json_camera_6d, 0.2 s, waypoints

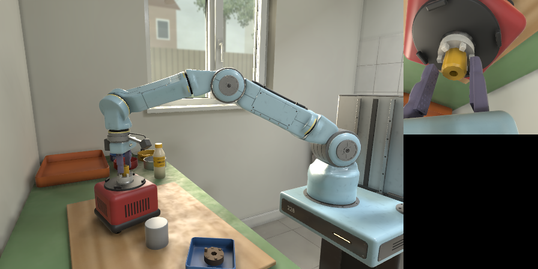R -248 105 759, 0 98 18, -13 18 -98, 43. Base. Camera 1277, -1 -98 -18
{"arm": {"position": [-0.248, 0.105, 0.759], "rotation": [0.991, 0.022, -0.128, -0.130, 0.178, -0.975], "gripper": 0.043}, "base": [0.000, 0.000, 0.000]}

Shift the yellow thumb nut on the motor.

{"arm": {"position": [-0.238, 0.105, 0.762], "rotation": [0.940, -0.064, 0.334, 0.340, 0.169, -0.925], "gripper": 0.043}, "base": [0.000, 0.000, 0.000]}
